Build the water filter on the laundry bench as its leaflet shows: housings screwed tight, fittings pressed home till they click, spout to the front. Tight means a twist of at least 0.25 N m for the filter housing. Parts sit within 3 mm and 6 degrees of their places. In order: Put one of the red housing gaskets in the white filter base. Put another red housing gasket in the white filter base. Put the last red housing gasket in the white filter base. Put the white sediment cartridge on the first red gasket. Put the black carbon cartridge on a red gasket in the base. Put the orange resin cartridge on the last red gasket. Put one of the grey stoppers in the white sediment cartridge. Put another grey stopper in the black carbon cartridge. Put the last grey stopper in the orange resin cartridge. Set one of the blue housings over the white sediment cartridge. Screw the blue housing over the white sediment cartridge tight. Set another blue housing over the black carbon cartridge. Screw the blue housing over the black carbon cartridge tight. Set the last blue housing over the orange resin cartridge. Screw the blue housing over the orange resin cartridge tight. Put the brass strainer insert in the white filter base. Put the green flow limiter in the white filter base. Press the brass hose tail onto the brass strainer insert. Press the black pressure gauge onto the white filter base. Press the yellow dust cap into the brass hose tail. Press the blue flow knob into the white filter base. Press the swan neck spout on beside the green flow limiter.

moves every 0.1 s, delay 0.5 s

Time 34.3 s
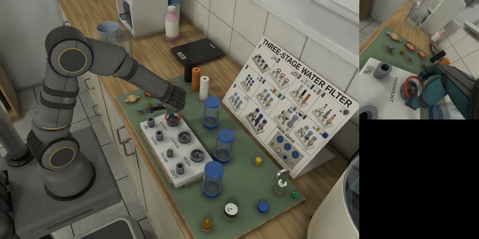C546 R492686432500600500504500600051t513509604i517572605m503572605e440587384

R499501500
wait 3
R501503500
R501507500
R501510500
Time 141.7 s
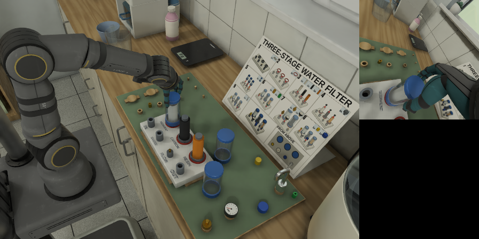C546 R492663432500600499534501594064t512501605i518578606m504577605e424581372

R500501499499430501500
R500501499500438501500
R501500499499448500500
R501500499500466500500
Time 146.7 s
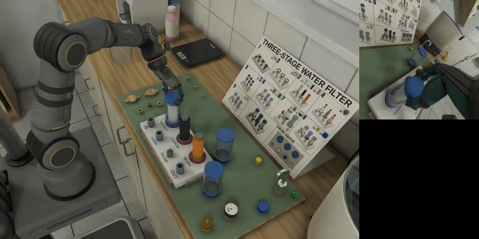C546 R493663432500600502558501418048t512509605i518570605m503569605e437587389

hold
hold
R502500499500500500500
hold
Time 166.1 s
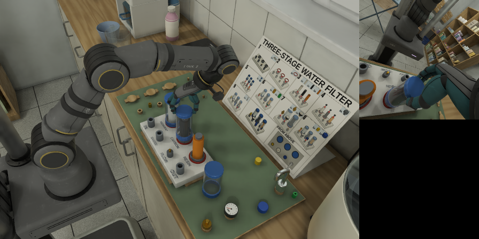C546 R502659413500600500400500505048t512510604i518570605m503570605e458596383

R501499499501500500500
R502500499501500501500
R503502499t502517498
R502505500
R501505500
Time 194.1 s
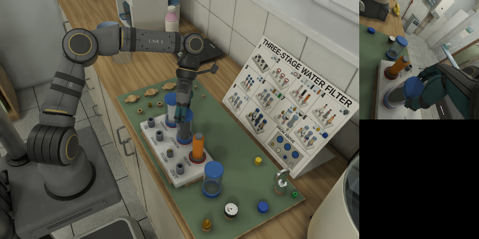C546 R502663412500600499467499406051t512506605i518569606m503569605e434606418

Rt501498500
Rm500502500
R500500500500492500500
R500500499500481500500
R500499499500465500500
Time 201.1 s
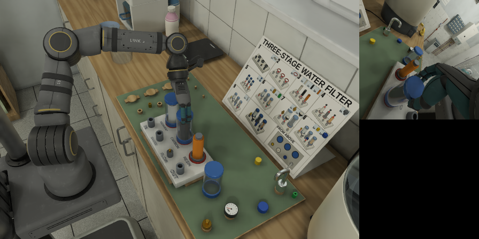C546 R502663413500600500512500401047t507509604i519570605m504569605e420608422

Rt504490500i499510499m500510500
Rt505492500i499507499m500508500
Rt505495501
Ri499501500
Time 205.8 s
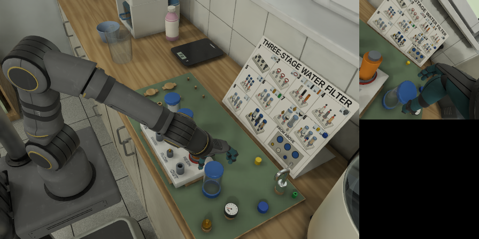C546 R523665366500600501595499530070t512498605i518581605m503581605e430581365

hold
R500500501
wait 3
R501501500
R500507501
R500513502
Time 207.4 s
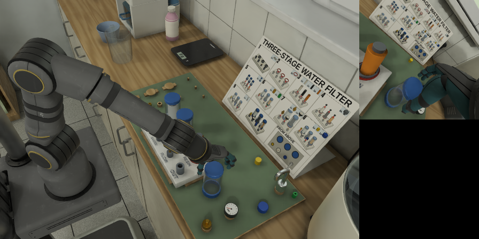C546 R522671367500600500595500530070t512498605i518581605m503581605e432582364

Rt501510500i500487500m500488500
Rt500512500i500488500m500488500
Rt500511500i500494500m500495500
Rt500499500i499500500
Rt500505500i500496500m500499500
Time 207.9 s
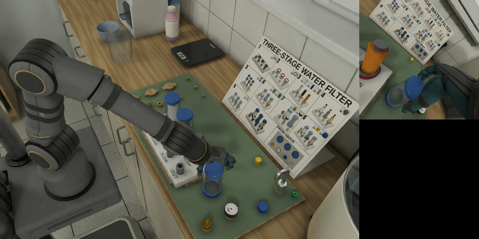C546 R522672367500600500595500530068t512499605i518579605m503579605e433582364

Rt501511499i500491499m500496499
R501498500t501518499i500488499m500494499
R501489500
R501477500t501518498i499488499m500493499
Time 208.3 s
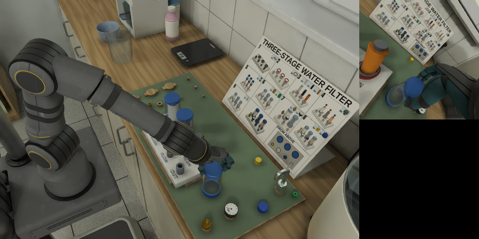C546 R522672367500600500595500530050t513507604i518569605m503569605e433582364

R501461500
R500449500
R499442503500503501500
R498439507500508501500
R495442516500516500500
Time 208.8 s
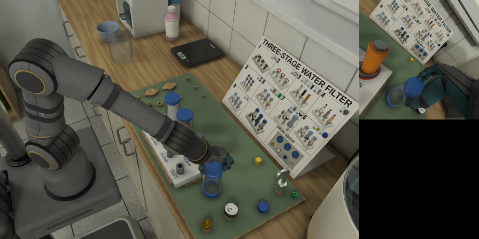C546 R522671367500600500595500530049t513507605i518569605m503569605e433582364

R492447524500524500500
R489457532500532500500
R488468536500536500500
R487477537500539500500
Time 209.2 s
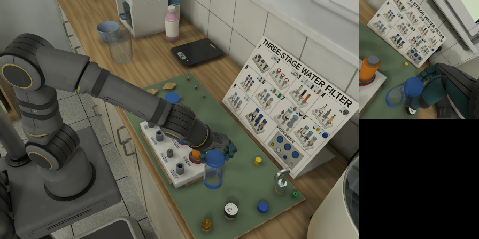C546 R522656367500600500596500529048t513507605i518568605m503568605e426581367

R487484537500539500500
R488491536500538500500e506501510
R490499533500534500500
R494509523500525499500
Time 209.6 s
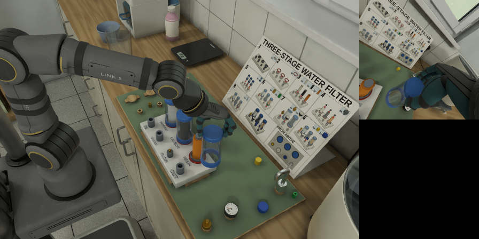C546 R519637374500600500600500506048t513507605i518568605m503568605e416580371

R497515512500514499500
R499514504
hold
hold
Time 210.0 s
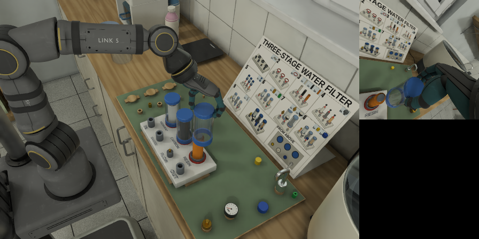C546 R514631387499600500592500462048t513507605i518568605m503568605e413581376

Rt499517498
hold
hold
hold
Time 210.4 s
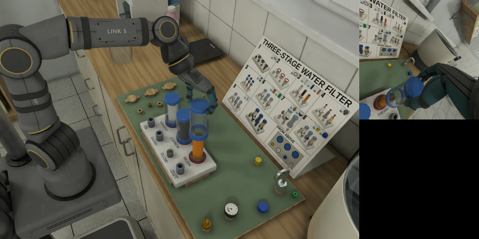C546 R513635393500600499581499442048t513507605i518568605m503568605e417581376

hold
R501499499
R501498499501500500500e501499497
R500498500t502518498e501499494
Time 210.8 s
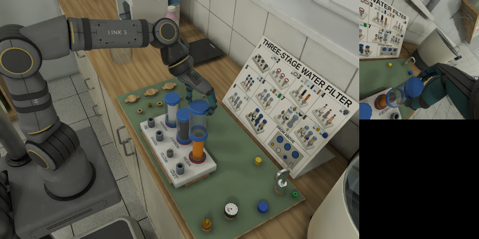C546 R512636393500600500581500442048t512507605i518568605m503568605e418581376

Re502499492
hold
R501500500499500500500e504500493
R501501500e504500494
hold
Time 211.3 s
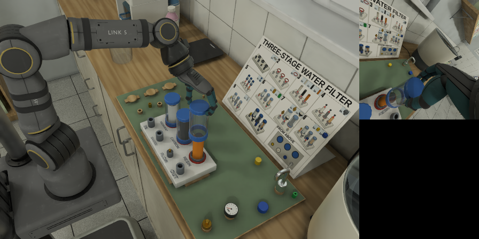C546 R513635393500600500581500442048t512507604i518568605m503568605e418581375

hold
hold
hold
R503502500501500501500
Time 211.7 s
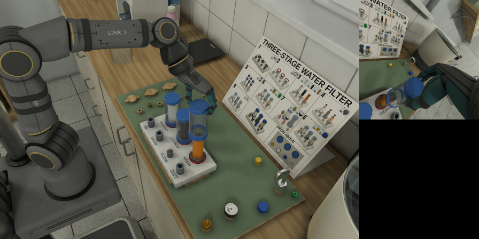C546 R512635393500600500581500442048t512507605i518568605m503568605e418580373

R504504500502498501500
R504507500502488501500
R502509500501475501500
R501513501501459501500
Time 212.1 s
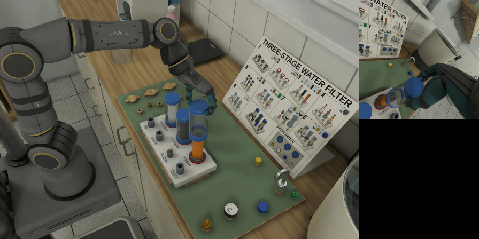C546 R512635393500600499581499442048t512507605i518568605m503568605e419580372

R500516501501447500500
R501516501501442499500
R501515500500442499500
R501515500500444499500
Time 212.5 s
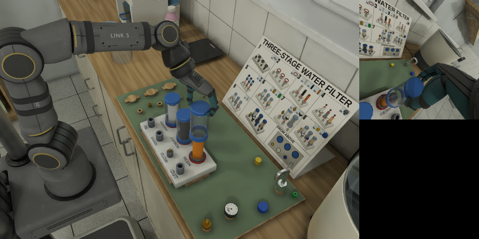C546 R513637393499600501586501448048t512507605i518568605m503568605e419580372

R501515500500444499500
R501515500501442499500
R500515501501439500500
R500515501501437500500
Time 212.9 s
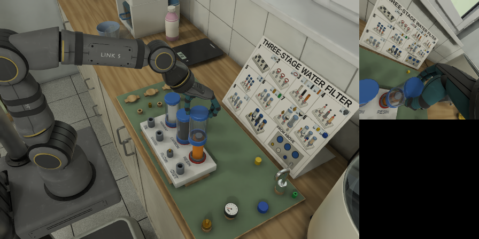C546 R513643394497600501600503506048t513507605i518568605m503568605e414580370

R500515501501435500500
R500515500501435500500
R499514500501435500500
R499513499501435501500
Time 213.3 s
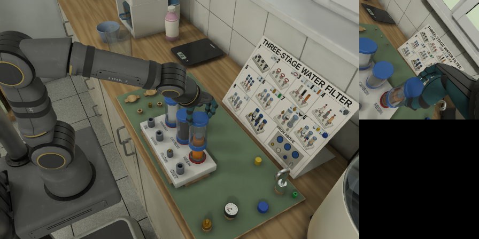C546 R513648394498600498575503567048t513507605i518568605m503568605e419580368

R499513499500435501500
R499512499500435501500
R499510499500436500500
R499508499500440500500
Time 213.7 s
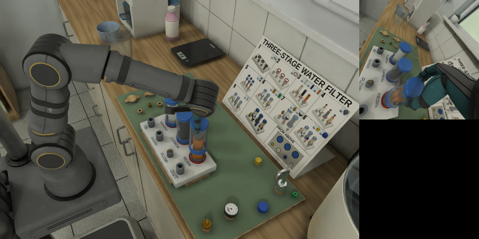C546 R512653394500600498508503600048t513507605i518568605m503568605e436583370

R500505499500449500500
R500503499500463501500
hold
R500501500500492500500
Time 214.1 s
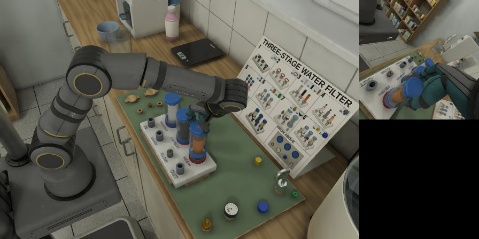C546 R512658394501600498436502577048t513507605i518568605m503568605e453591372

hold
hold
hold
R501499498
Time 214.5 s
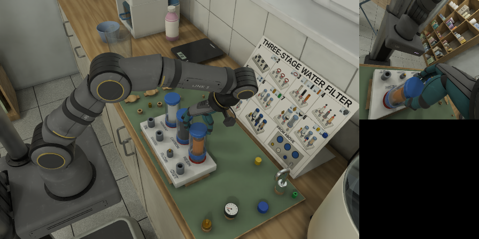C546 R512660393501600499405501530048t513507605i518568605m503568605e461598376

R502500497e501501504
R502503498e501501504
R501505499
hold
R500502500
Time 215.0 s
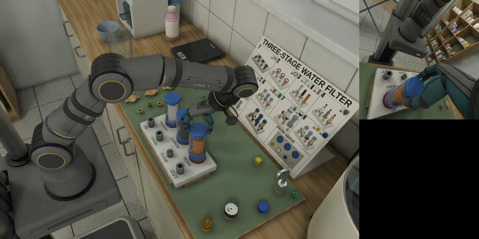C546 R512660393501600499404502527048t513507605i518568605m503568605e462598376

hold
R500500499
hold
R500500499500502500500
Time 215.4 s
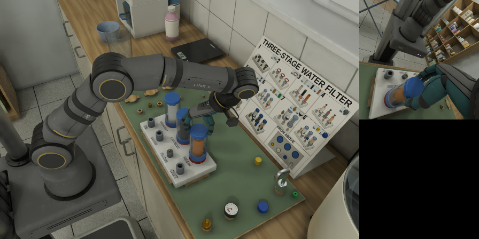C546 R512661393502600499404502527048t513507605i518568605m503568605e462599377

R500500499500512500500
R500500500500525500500
R501500500500542500500
R501500501500556500500t503518498
R501500501500564500500
R502500501500567500500
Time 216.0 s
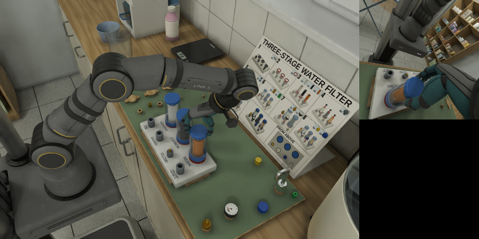C546 R512661393501600499404502528048t512507604i518568605m503568605e462599377

R502500500500568500500
R502500500500568500500
R502500500500568499500
R502500500500568499500
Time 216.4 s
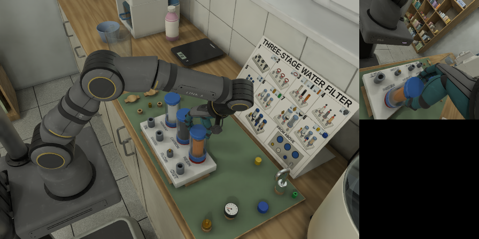C546 R512661393501600498429502571048t512507604i518568605m503569605e459595374

R502500499500568499500
R502500499501566500500
R502500499501558500500
R502500499500549500500
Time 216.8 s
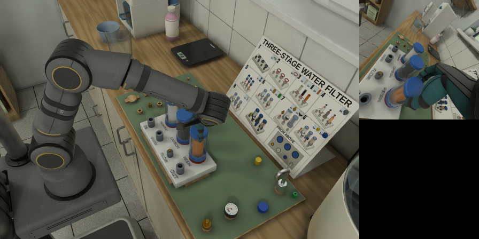C546 R513662394499600498501502600048t513507605i518568605m503568605e446586371

R502500499500542499500
R502500499500540499500
R502500499500539499500
R502500499500540500500
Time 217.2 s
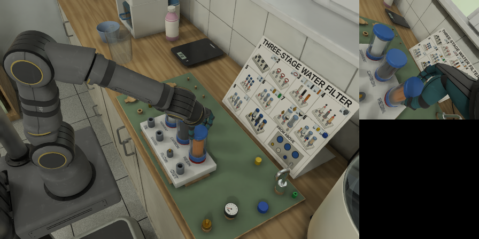C546 R513662394498600499572503569048t514507605i518568605m503568605e428581369

R502500499500542500500
R502500498500550500500
R502500498500558499500
R502500498499564499500t500518498i499488498
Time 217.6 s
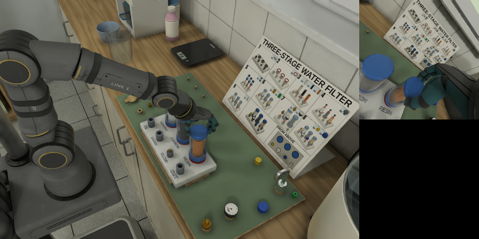C546 R513662393498600500597502524048t514507605i518568605m503568605e421580369

R502500498499567499500
R501500497500568500500
R500500497500568500500
R500500498500568500500
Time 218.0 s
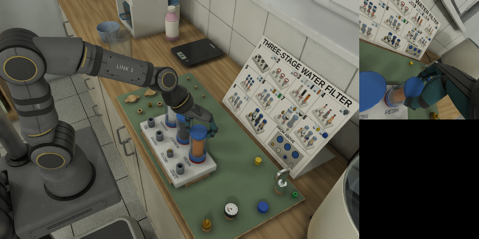C546 R513662393497600501596503473048t514507605i518568605m503568605e422580370

R500500498499568501500
R499500498500568501500
R499500499500566501500
R499500499500557501500
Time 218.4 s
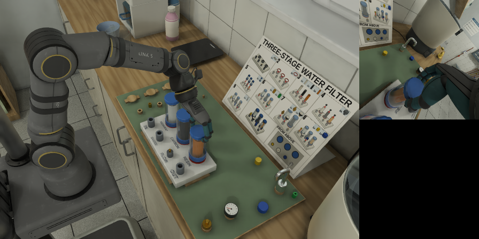C546 R513662393500600503549502413048t512506604i517567605m503567605e434583375

R499500499500545501500
R500500499500527501500
R500500499501513500500
hold
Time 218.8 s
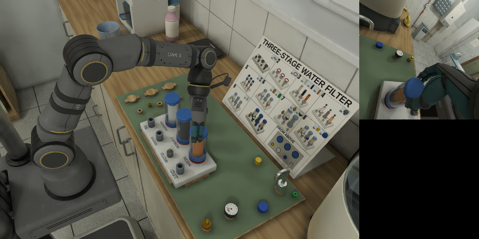C546 R513662392502600502472502404048t511506604i517567605m503567605e450590381

Rt504519498i500490499m501495499
hold
Rt503513499i500493499m500497499
Rt501504500i500498500m500499500
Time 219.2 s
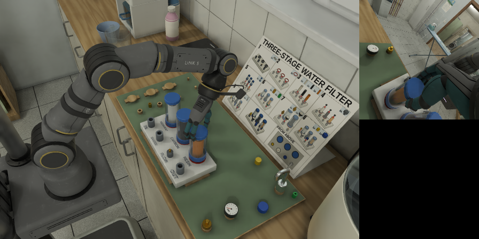C546 R513662392502600500430501428048t511506604i517567605m503568605e458596383

Rt500499500i500501500m499500500
Rt500499500m500501500
Rt500499500i500502500m500502500
Rt500498500i500503500m500503500
Rt501494500i500508500m500508500
Ri500508500m500508500
Rt502498500
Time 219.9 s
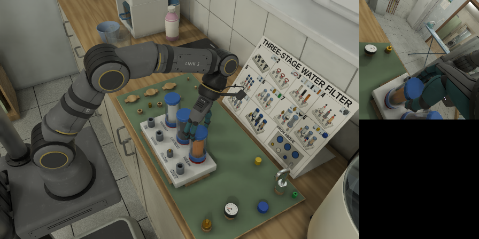C546 R513662392502600501429502430051t511504604i518568605m503568605e459597382

Rt501501500
R500500500500497500500t501502500
R501500500500487501500
R502500500500472501500
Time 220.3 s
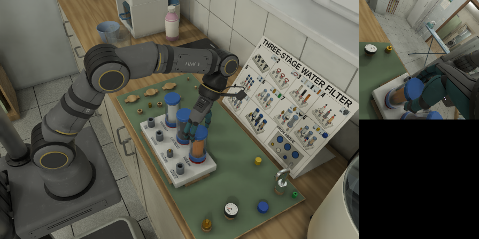C546 R513662392502600501429502430060t511501604i518573605m503574605e459597382

R502500500499455500500
R502499500499442500500
R502499500499434500500
R502499500499431500500
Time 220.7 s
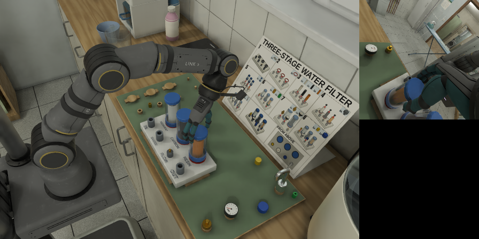C546 R513662392502600501430502428064t512500604i518577605m503578605e458597382

R502499500500430500500
R501499501500430500500
R501499501500431500500
R500500501500432499500
